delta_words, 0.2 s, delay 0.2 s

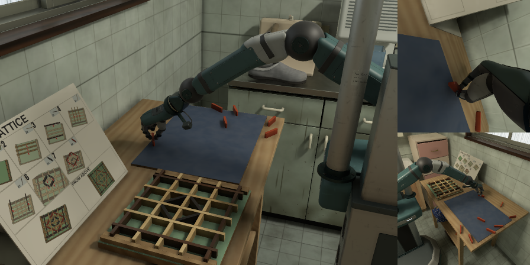R -143 624 1199, -8 91 40, -100 -7 -4, 0, tips 16 38 124, 17 56 126, 6 44 70. Base. Camera 662, 1 45 89, 100 -1 0

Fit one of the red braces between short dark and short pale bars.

R right 19 up 46 near 21 ccw 1t501510497i501490496m500500495 B500500500
